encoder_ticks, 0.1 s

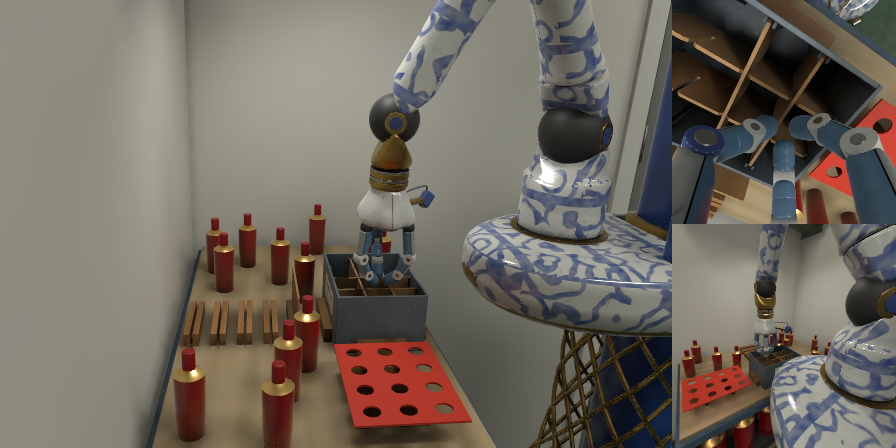R joints -37 24 -30 134 21 26 -100, 380 45 128, 1 -5 -100, -1 100 -5, 12, tips 0 -15 147, 12 7 146, -12 7 147. Torso joints 578. Base. Camera 583 880 485, -14 -94 -31, -99 14 4
1630,2323,1711,3575,2285,2343,908,12,0,-15,147,12,7,146,-12,7,147,578,0,0,2048

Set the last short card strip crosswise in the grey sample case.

1633,2325,1712,3573,2285,2344,906,16,0,-18,147,15,9,146,-15,9,147,578,0,0,2048
